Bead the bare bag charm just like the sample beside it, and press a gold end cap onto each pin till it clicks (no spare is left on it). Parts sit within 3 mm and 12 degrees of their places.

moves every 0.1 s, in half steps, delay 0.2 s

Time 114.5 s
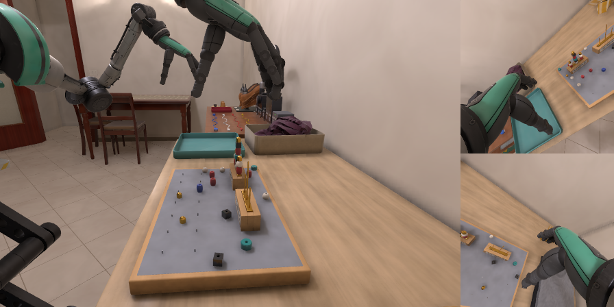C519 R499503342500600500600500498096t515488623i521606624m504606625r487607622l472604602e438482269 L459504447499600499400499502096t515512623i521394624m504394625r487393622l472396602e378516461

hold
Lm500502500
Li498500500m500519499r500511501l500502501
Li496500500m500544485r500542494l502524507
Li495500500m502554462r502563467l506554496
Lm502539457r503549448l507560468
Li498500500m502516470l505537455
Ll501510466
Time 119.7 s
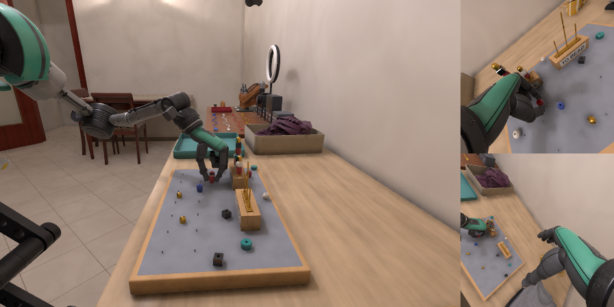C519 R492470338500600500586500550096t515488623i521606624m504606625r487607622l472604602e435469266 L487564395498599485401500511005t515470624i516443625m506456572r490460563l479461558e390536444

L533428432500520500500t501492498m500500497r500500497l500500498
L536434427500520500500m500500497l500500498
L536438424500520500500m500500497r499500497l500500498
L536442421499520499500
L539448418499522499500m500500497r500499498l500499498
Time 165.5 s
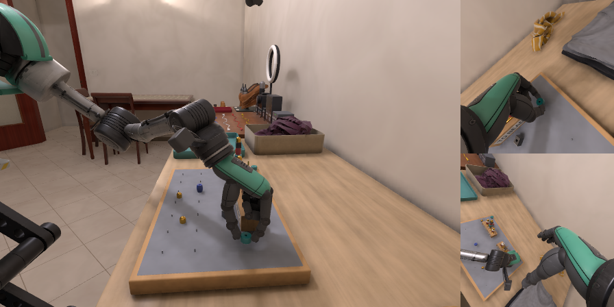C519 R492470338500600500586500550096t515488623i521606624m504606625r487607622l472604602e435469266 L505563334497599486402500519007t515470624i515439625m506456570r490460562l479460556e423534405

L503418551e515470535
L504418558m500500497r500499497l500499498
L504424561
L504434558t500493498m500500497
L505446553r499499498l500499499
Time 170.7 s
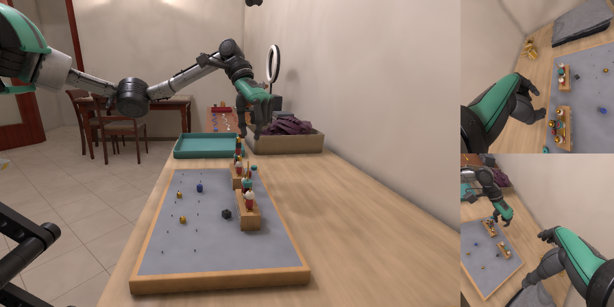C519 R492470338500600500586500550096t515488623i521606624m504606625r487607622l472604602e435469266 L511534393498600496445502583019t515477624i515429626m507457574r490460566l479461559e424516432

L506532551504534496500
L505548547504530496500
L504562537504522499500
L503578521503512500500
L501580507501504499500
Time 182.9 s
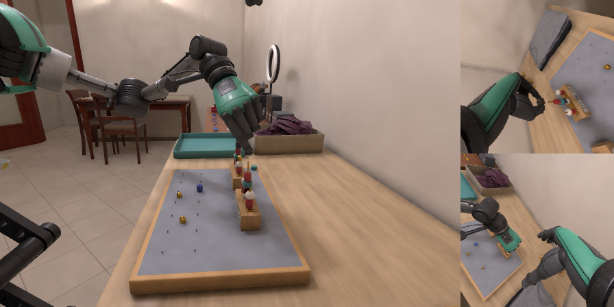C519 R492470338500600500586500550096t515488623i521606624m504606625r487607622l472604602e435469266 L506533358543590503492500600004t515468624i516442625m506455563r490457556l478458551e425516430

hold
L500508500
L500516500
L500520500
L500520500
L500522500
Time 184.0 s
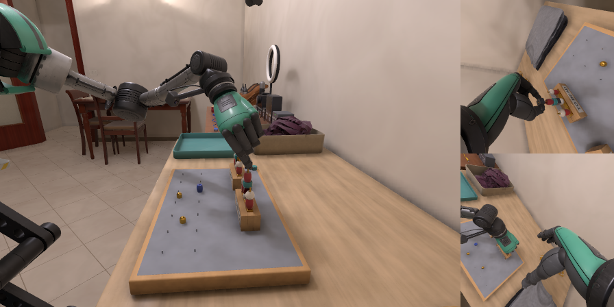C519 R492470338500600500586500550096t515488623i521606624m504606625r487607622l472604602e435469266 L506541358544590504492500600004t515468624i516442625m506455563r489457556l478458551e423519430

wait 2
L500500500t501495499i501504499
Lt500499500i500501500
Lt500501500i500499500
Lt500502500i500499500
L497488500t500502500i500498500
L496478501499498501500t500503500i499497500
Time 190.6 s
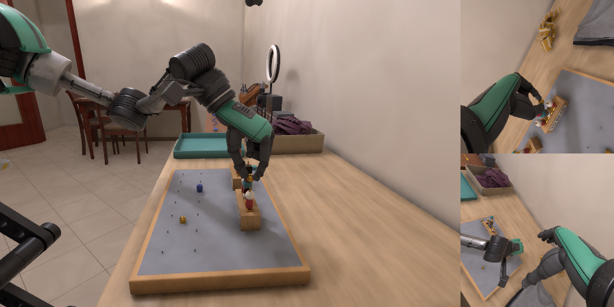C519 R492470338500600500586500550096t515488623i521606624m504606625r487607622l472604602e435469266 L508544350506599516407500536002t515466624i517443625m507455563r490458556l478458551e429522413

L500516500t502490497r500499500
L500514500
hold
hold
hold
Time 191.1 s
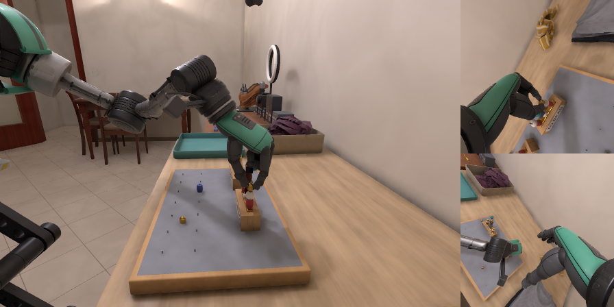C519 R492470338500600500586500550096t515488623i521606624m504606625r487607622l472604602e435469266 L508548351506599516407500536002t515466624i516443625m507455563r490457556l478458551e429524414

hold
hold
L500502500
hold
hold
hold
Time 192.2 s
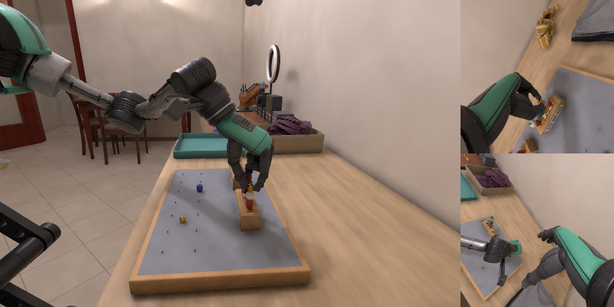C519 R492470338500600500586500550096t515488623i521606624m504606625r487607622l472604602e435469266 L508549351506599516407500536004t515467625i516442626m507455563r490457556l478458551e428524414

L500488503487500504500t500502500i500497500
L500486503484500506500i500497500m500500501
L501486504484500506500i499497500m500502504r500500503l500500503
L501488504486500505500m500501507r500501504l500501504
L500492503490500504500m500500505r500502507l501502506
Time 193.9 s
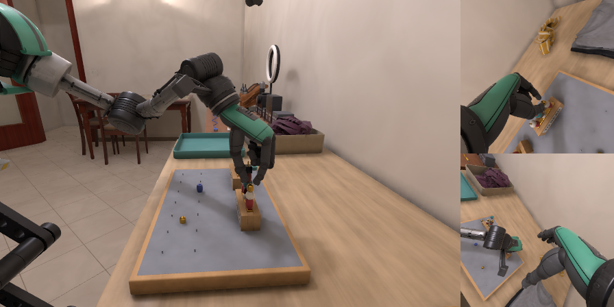C519 R492470338500600500586500550096t515488623i521606624m504606625r487607622l472604602e435469266 L508545351500600500407500536001t515465625i516442626m506456574r490460566l479461559e427525416

Lt500495500
L500502500t500498499i501504499
L499506501t500493497i501509497m500500498r500500499l500500499
L499512501t500496498i500507498m500500497r500500497l500500497
L500514500m500500497
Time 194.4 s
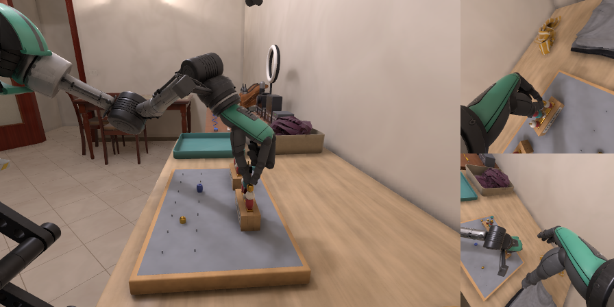C519 R492470338500600500586500550096t515488623i521606624m504606625r487607622l472604602e435469266 L508546351500600500407500536000t515460625i517448626m506456574r490460566l479461559e427525416

L499520501t501493498i501508497m500500497r500500497
L499528501m500500497r500499498l500499499
L500534503l500499499
L498540504
L498542504
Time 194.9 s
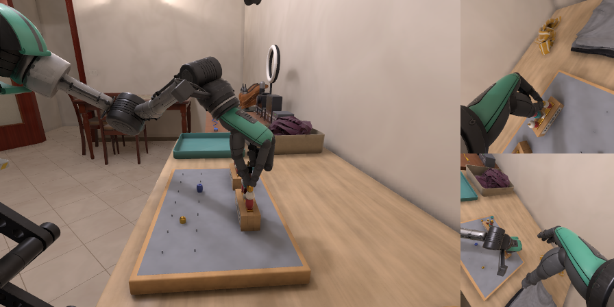C519 R492470338500600500586500550096t515488623i521606624m504606625r487607622l472604602e435469266 L508547351502600499407502536000t515461624i517450625m506456569r491459562l479460556e426526416

L498542504
L500532503
L500520503
L500518503
hold
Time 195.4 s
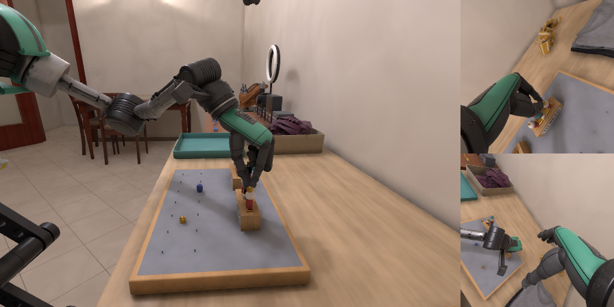C519 R492470338500600500586500550096t515488623i521606624m504606625r487607622l472604602e435469266 L508547351502600499407502536000t514460624i517450625m506456569r491459562l479460556e426526416

hold
hold
hold
L499506501t501494498i501506498
L499492501t500498499i500502499
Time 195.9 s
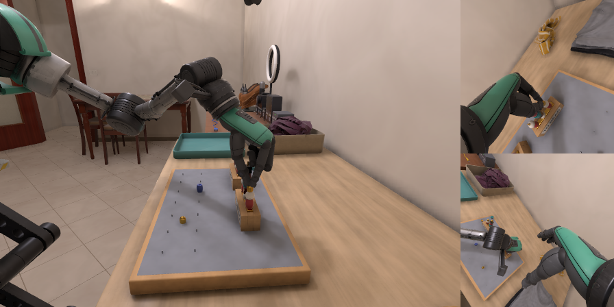C519 R492470338500600500586500550096t515488623i521606624m504606625r487607622l472604602e435469266 L508547351501600500407501536000t515460624i517450625m506456569r491459562l479460556e427526416

L499484501t500501500i500499500
L493478501t500505500i499494500m500500502r500500502l500500501
L470482500500498500500t500510500i498488500m500500504l500500502e494498517
L443494500500494500500t500515500i498484500l500501503
L422512501500494500500t500510500i499487500r499500502
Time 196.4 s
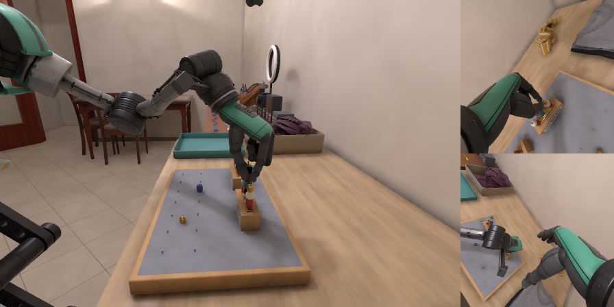C519 R492470338500600500586500550096t515488623i521606624m504606625r487607622l472604602e435469266 L505543351500600500406500535000t515465624i516444625m506456571r491459563l478460557e427525417

L411528500500494500500m500500501
L407540501499494501500m500501501r500500502
L411546500500494503500l501500501
L425550501501494501500
L443552500
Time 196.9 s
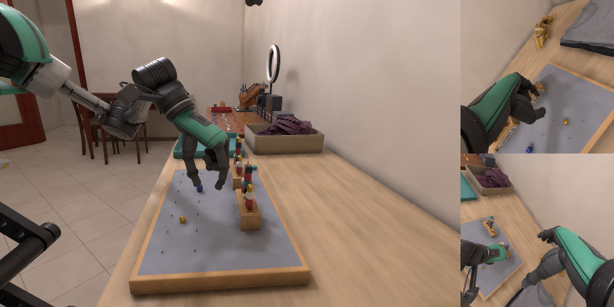C519 R492470338500600500586500550096t515488623i521606624m504606625r487607622l472604602e435469266 L482551351500600499404501530017t515475624i515431625m507457574r490459565l479461559e415533426

L465546500
L484534501r500501500
L496522501
L499516499
hold
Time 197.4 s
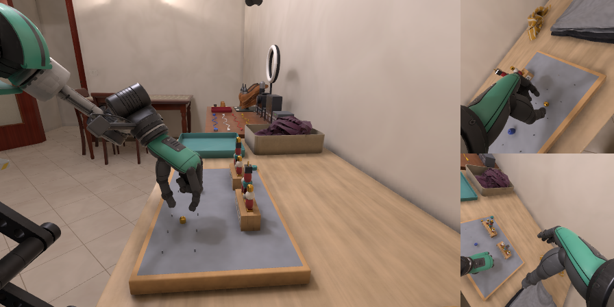C519 R492470338500600500586500550096t515488623i521606624m504606625r487607622l472604602e435469266 L473561352500600500404500528017t515475624i515431625m507457574r490460566l479461560e408537429

L500502500500498500500
hold
hold
hold
L500510500t500496500i500504500
L499522501
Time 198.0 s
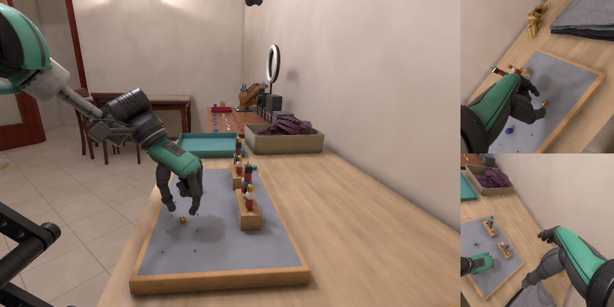C519 R492470338500600500586500550096t515488623i521606624m504606625r487607622l472604602e435469266 L473562351500600500404500527017t515475624i515431625m507457574r490460566l479461560e408538429

L499524501t500496500i500505500
L500516500t500496500i500505500e498498504
L500510500t500496500i500505500
Li500505500
Lt500496500i500505500
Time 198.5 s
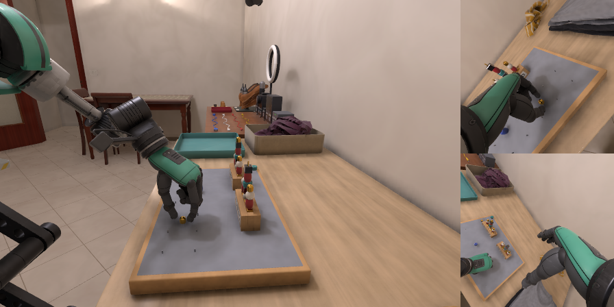C519 R492470338500600500586500550096t515488623i521606624m504606625r487607622l472604602e435469266 L473567352500600500404500527008t515470624i515437625m507457574r490460566l479461560e406538430

Lt500496500i501505500
L500500500t500496500i501505500
L500498500t501498499i501504499
L500488500t501493498i501508497m500500498r500499498l500500498
L501472501t501492497i501508496m500500497r500500497l500500497
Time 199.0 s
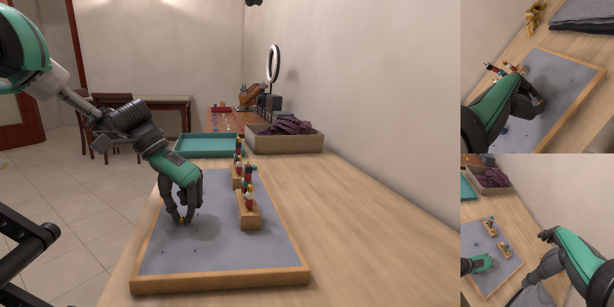C519 R492470338500600500586500550096t515488623i521606624m504606625r487607622l472604602e435469266 L473567352500600500404500527002t515467625i516442626m507457574r490460566l479461560e406538430

L513452505t501490497i501508497m500500497r500500497
L528436513m500500497r500500497l501500497
L544428522m500500497r500500497
L557428527m500500497r500500497l501499498
L565432530m500500497r500500497l500500498
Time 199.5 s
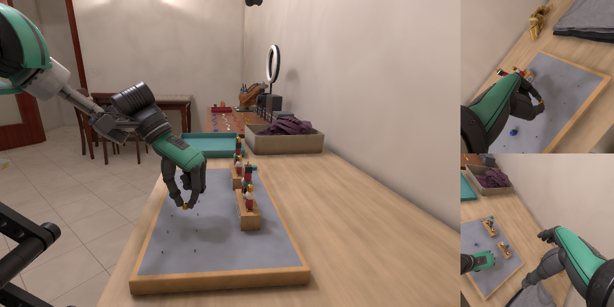C519 R492470338500600500586500550096t515488623i521606624m504606625r487607622l472604602e435469266 L478556354500600500404500527001t515466624i516443625m507457570r491460562l479461556e412534429

L571436530500502500500
L574444533m500500497r499499497l500500498
L575454535500500500500
L565480530
L551506524m500499498r500499499l500499499
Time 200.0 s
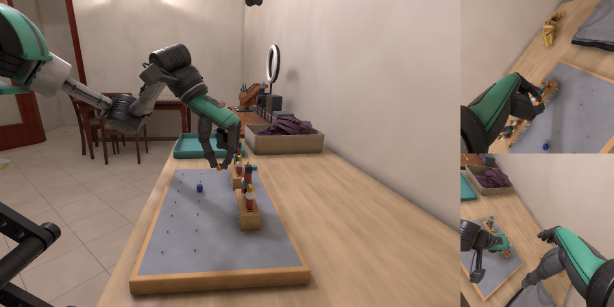C519 R492470338500600500586500550096t515488623i521606624m504606625r487607622l472604602e435469266 L495540361500600500404500528001t515466624i516443625m507456566r490460558l479461553e421526427

L530522516
L512524508
L501522501r500498499l500499499
L499514499
L499508499
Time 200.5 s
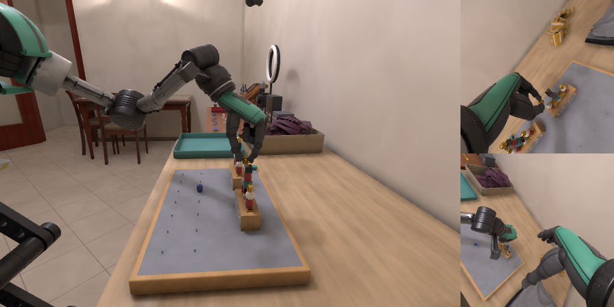C519 R492470338500600500586500550096t515488623i521606624m504606625r487607622l472604602e435469266 L507542367500600500404500528002t515466624i516443625m507455563r490459556l478459552e423524425

hold
hold
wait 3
L501506501
L501512501
L500516500
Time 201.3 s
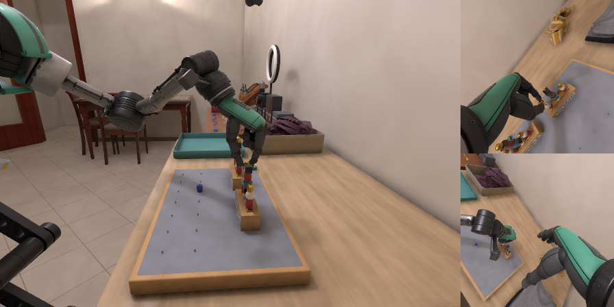C519 R492470338500600500586500550096t515488623i521606624m504606625r487607622l472604602e435469266 L506543366500600500404500528002t515466624i516443625m507455563r490457556l478459551e423525425

L500516500
L500516500
L499514501
hold
hold
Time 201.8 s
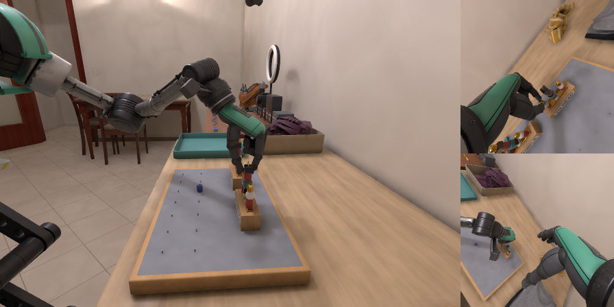C519 R492470338500600500586500550096t515488623i521606624m504606625r487607622l472604602e435469266 L507547367500600500404500528002t515466624i516443625m507455563r490457556l478459551e422526425

L500500500
hold
hold
hold
Lt501492498i501507498
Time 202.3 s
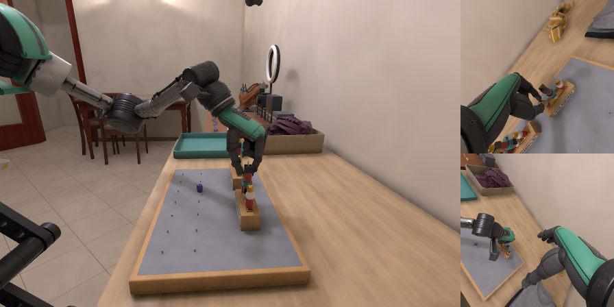C519 R492470338500600500586500550096t515488623i521606624m504606625r487607622l472604602e435469266 L507548367500600500404500528002t515466624i516443625m507455563r490457556l478459551e421527425

L500502500t500496499i500503499
Lt500501500i500500499
L500500500t500501500i500499500
L500492500t500502500i500499500
L500484500t500502500i500498500
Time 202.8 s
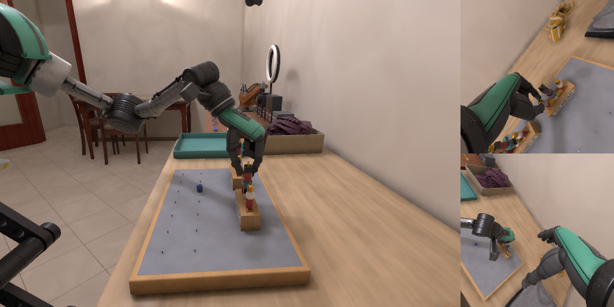C519 R492470338500600500586500550096t515488623i521606624m504606625r487607622l472604602e435469266 L507549367500600500404500528004t515467624i516442625m507455563r490457556l478459551e421527425

L500482500t500502500e507488505
L499486499i499497500m500500502r500501502l500501501
L500492500i499497500r500502504l500501504
Lm500501507r500501503l500501503
Lm500501504r500501506l501501505
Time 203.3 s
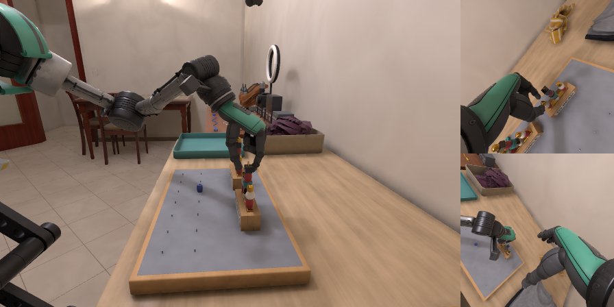C519 R492470338500600500586500550096t515488623i521606624m504606625r487607622l472604602e435469266 L507545367500600500404500528008t515470624i515439625m507455564r490458557l478459551e422525426

Li500499500
Lm499500502l500500503
Lr500500502l500500502
Lt500498500i500502500m500500505r500501503l500501502
L497498500t500495500i500504500m500500504
hold
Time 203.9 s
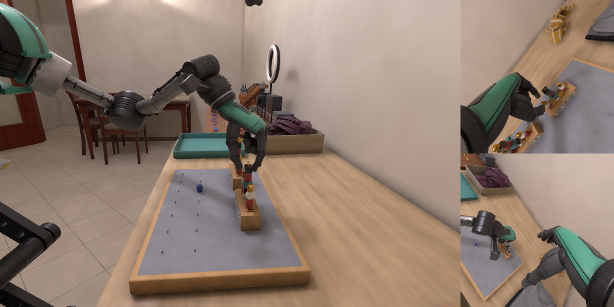C519 R492470338500600500586500550096t515488623i521606624m504606625r487607622l472604602e435469266 L507545367500600500404500528008t515470624i515437625m506457570r490459564l478460558e422525426

L499498501t500496500i500504500
Lt500496500i500504500
Lt500496500i501504500
Lt500496500i501505500
L500502500t500496500i501505500
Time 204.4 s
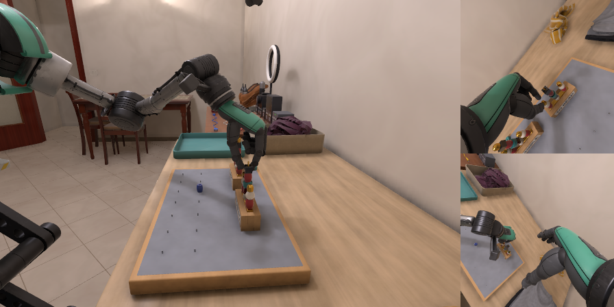C519 R492470338500600500586500550096t515488623i521606624m504606625r487607622l472604602e435469266 L506545367500600500404500528000t515464624i516442625m506457574r490460566l478461559e422525426

L500508500t500496500i500505500
L500512500t500498499i500503499
L500514500t500491497i501509497m500500499r500499498l501499499
L499518501m500500497r500500497l501499498
L499526501t501490497i501505498
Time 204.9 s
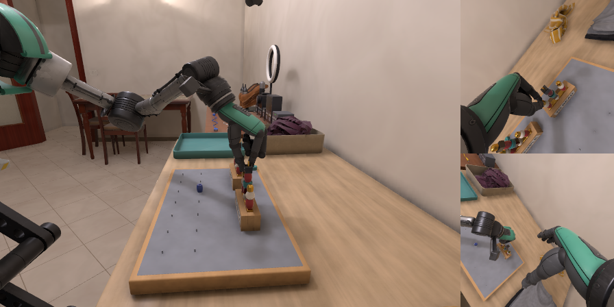C519 R492470338500600500586500550096t515488623i521606624m504606625r487607622l472604602e435469266 L507546367500600500404500528000t515460624i517448626m506457574r490460566l478461559e422525426

L500532503t502491497m500500497r500500497l500500498
L498538504t501491498i501506498
L498542504
hold
L499530501
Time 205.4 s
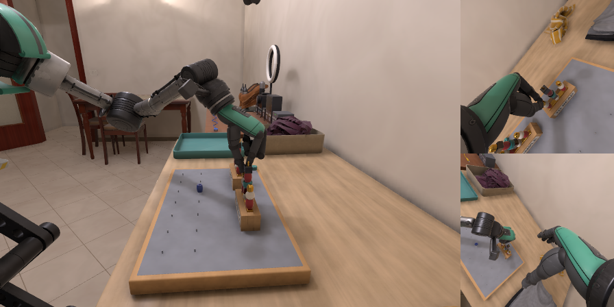C519 R491470338500600500586500550096t515488623i521606624m504606625r487607622l472604602e435469266 L507547367502600499404502528000t514461624i517450625m506457570r490460562l479461556e421526426

L499520501
L501518501
hold
hold
hold
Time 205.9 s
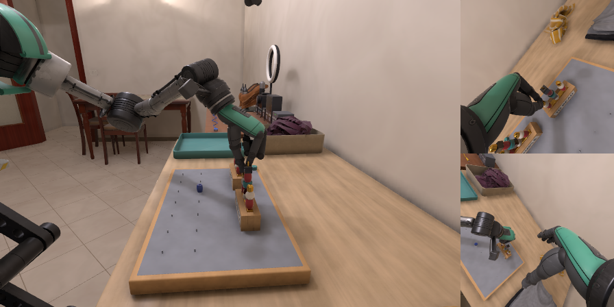C519 R492470338500600500586500550096t515488623i521606624m504606625r487607622l472604602e435469266 L507547367501600500404501528000t514460625i517450625m506457570r490460562l479461556e422526426

hold
L499506501t502492497i501505498m500500499r499499499l500499499
L497492500t501498498i500499499m500500501r500499500l501500500
L500482500t501509500i498486502m500500503r500500502l500500502
L499470501t501515500i498485500m500500505r500502503l500500502
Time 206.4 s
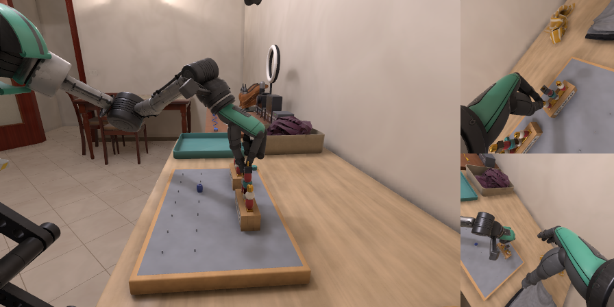C519 R492470338500600500586500550096t515488623i521606624m504606625r487607622l472604602e435469266 L507547367500600500404500528000t514459625i517451625m506457570r490460562l479460556e422526426

L497456514500498500500t501514500i498481500r500501503l500500502
L494450532500496500500r500500502l500500502
L492456562500494500500
L489468589500490500500t500501500r500499501
L487482601500490500500r500500501l500501501
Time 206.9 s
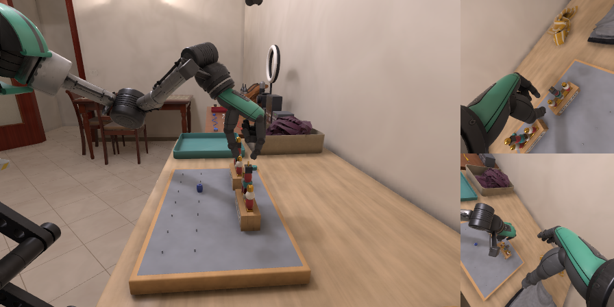C519 R492470338500600500586500550096t515488623i521606624m504606625r487607622l472604602e435469266 L506538370500600500404500526015t515475624i515433625m506457574r490460565l479460558e423523428

L487492604500492500500
L487502604500492500500
L485512603501490501500
L487524601501490501500e448488550
L489538594500492500500
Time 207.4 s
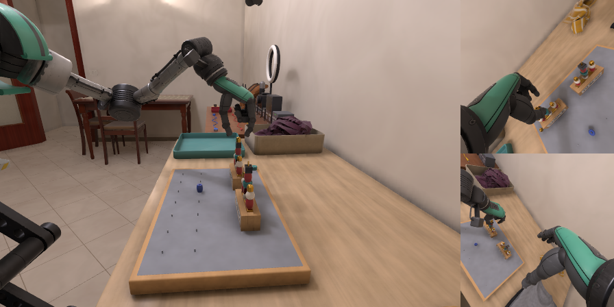C519 R492470338500600500586500550096t515488623i521606624m504606625r487607622l472604602e435469266 L503533397501600500402501518017t515476624i515431625m506457574r490460566l478461560e413520442

L491556576500494500500
L493574555500496500500
L497582530
L501582510500498500500
L500564500
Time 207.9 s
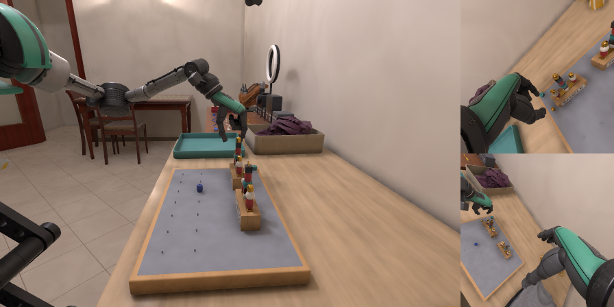C519 R492470338500600500586500550096t515488623i521606624m504606625r487607622l472604602e435469266 L500548421500600500401500511017t515476624i515431625m506457574r490460566l478461560e398521452

L499542499
L499524499
L499514499
L500508500
hold
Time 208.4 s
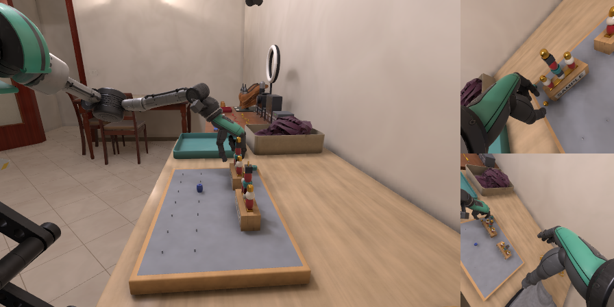C519 R492470338500600500586500550096t515488623i521606624m504606625r487607622l472604602e435469266 L500561421500600500401500511017t515476624i515431625m506457574r490460566l478461560e396524451

hold
hold
hold
L500510500t500495500i500505500
L500522500
L500524500t500495500i500505500
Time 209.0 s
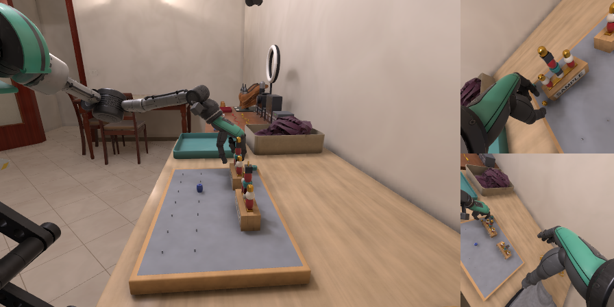C519 R492470338500600500586500550096t515488623i521606624m504606625r487607622l472604602e435469266 L500562421500600500401500511017t515476624i515431625m506457574r490460566l478461560e396524451

L500518500t500496500i500505500
L500510497t500496500i501505500
L499504499t500496500i501505500
Lt500496500i501505500
Lt500496500i500505500
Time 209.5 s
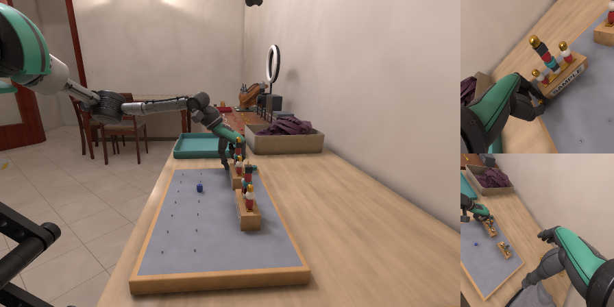C519 R492470338500600500586500550096t515488623i521606624m504606625r487607622l472604602e435469266 L500568421500600500401500511004t515468624i516440626m506457574r490460566l478461560e396526450

Lt500499499i500502499
L500498500t501494498i501506498m500500498r500499498l501499498
L500486500t501492497i501508497m500500497r500500497
L500470500m500500497r500500497l501499497
L500442500t501491498m500500497r500500497
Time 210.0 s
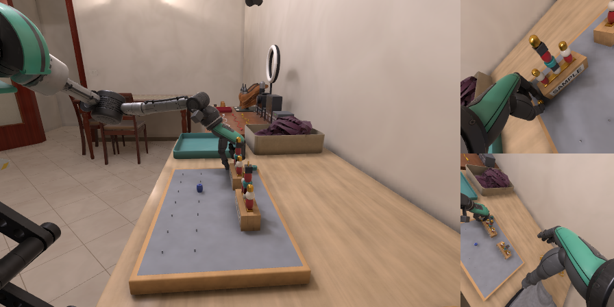C519 R492470338500600500586500550096t515488623i521606624m504606625r487607622l472604602e435469266 L500567421500600500401500511002t515466624i516442625m506456573r490460565l479461559e395526450

L499420499m500500497r500500497l500500498
L499408496m500500497r500500497l500500498
L501406486501500501500t500492498m500500497r500500497l500500498
L505416461
L507430437m500500497r500499497l500499498
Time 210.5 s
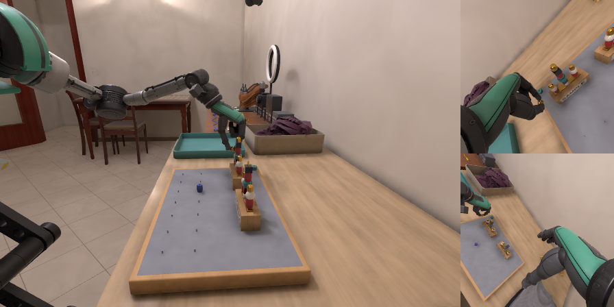C519 R492470338500600500586500550096t515488623i521606624m504606625r487607622l472604602e435469266 L500548420500600500401500510001t515465624i516443625m506456569r490460560l479460555e398521452

L508442420
L510452410m500500497l500499498
L510464407m500500497r499499499l500499498
L510470404
L512478403
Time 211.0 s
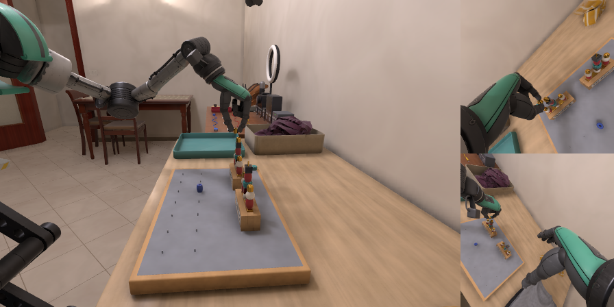C519 R492470338500600500586500550096t515488623i521606624m504606625r487607622l472604602e435469266 L503531398500600501401500511001t515465624i516443625m507456564r490459557l478459552e414519442

L512484400m500499499r500499499
L513490399
L512496400499500499500
L508504411e531494448
L506514427
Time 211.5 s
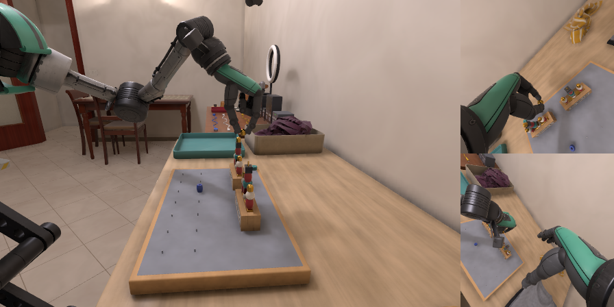C519 R492470338500600500586500550096t515488623i521606624m504606625r487607622l472604602e435469266 L506527371500600500401500511002t515465624i516443625m507455562r490458556l478458551e427518425

L505518452
L503520473
L502518490
L500514497
hold
